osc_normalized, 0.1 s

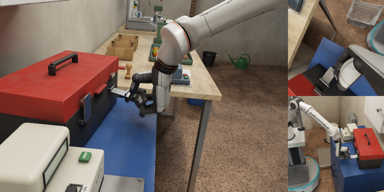R 570 593 63, 29 81 -51, 16 -57 -81, 0, tips 29 62 114, 25 65 176, 9 62 106, -14 57 93, -31 55 85. Camera -168 523 396, 92 3 -39, 6 -100 7

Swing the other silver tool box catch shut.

[0.002, -0.002, 0.086, 0.000, 0.000, 0.000, 1.00, 0.000, 0.000, 0.000, 0.000, 0.000, 0.000, 0.000, 0.000, 0.000, 0.000, 0.000, 0.000, 0.000, 0.000, 0.000]
